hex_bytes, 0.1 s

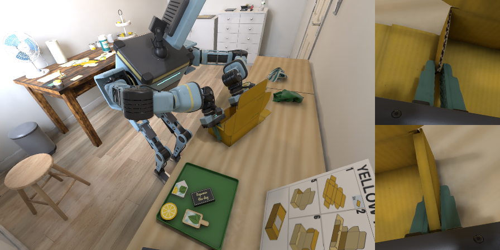R 113 570 558, 35 83 -43, -77 0 -63, 9. L 270 559 694, 39 80 -46, -77 1 -64, 9. Base. Camera 594, -5 66 75, 100 7 0

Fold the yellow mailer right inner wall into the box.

81A7FE7DC800800800FFF8018027F38067F37FCE20800800800
